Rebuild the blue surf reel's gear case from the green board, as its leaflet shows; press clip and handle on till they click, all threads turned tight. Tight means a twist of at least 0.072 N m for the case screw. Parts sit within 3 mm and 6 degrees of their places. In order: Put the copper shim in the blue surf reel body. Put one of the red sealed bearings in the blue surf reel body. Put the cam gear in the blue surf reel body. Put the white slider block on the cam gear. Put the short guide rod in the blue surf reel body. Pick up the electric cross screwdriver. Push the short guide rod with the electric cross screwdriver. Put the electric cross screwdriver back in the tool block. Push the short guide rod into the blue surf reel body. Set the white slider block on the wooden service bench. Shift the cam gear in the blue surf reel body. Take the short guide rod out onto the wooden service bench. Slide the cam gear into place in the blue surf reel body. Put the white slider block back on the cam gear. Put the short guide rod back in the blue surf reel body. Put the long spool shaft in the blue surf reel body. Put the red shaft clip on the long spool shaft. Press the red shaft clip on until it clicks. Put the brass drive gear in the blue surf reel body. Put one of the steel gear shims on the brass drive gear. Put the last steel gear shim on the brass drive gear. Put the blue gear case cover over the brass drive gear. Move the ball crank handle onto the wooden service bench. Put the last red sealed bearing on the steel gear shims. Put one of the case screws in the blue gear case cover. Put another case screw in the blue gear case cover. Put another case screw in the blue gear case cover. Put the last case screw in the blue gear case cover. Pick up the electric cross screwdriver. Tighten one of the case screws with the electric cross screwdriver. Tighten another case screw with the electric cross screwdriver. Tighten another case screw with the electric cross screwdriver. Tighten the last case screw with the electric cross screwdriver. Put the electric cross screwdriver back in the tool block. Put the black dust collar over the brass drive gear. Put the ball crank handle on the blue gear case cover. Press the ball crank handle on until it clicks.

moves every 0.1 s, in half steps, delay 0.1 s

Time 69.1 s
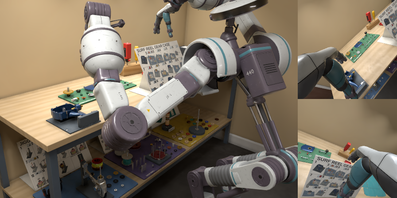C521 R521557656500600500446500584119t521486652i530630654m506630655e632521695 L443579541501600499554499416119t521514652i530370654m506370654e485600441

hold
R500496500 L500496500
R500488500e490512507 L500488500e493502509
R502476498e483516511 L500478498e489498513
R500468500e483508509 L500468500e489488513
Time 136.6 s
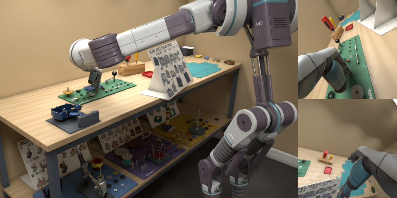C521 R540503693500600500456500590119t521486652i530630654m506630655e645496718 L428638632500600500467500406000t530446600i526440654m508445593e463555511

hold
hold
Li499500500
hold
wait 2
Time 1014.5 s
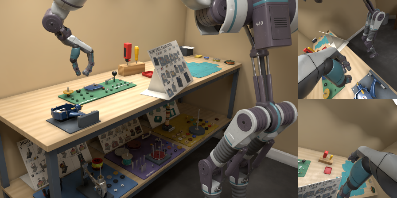C521 R540503693499600500456500590119t521486652i530630654m506630655e644497718 L428590557497600493424493436014t522459652i533425654m509425654e474449531

L533476524502470500500m500499500
L537474532504466499500
L539474535504464499500
L542476539502464500500
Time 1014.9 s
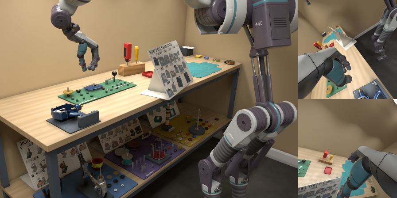C521 R540503693500600500456500590119t521486652i530630654m506630655e644497718 L434586562499600493440494420017t521461653i533423654m509423654e480442529

L540480541502466500500
L524488528502478500500
L508496509
hold
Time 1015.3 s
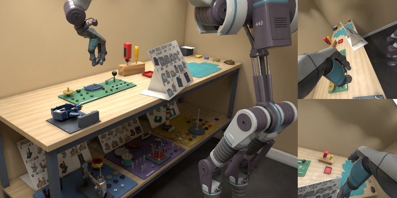C521 R540503693500600500456500590119t521486652i530630654m506630655e644497718 L442581570500600494460494408017t521461653i534423654m509423655e487435529

hold
hold
hold
L519492523502484500500
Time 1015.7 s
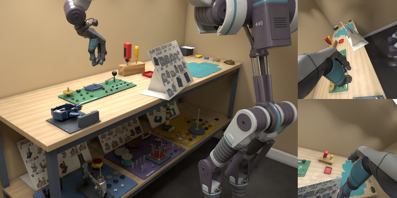C521 R540503693500600500456500590119t521486652i530630654m506630655e644497718 L442582570501600494460495408017t521461653i534423654m509423655e487435528

L533488543502470500500
L535488544500472502500
L530490537500478502500
L525494534502480500500e517492481
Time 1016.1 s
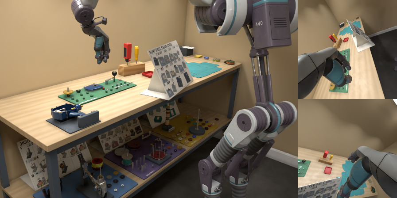C521 R540503693500600500456500590119t521486652i530630654m506630655e644497718 L448580578501600495477495403017t521461653i534423654m509423655e492430528

L523496534502478500500e514498467
L529498547502472502500
L538496562504466501500
L545500573502464502500
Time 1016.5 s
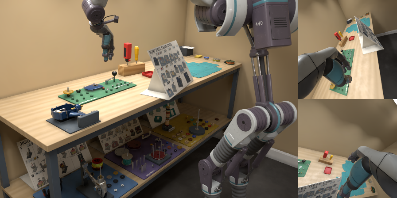C521 R540503693500600500456500590119t521486652i530630654m506630655e644497718 L453579585502600496493496400017t521461653i533423654m509423655e494430524

L544506579502464502500
L541514584502464502500
L537520587504464501500
L535528589504464501500
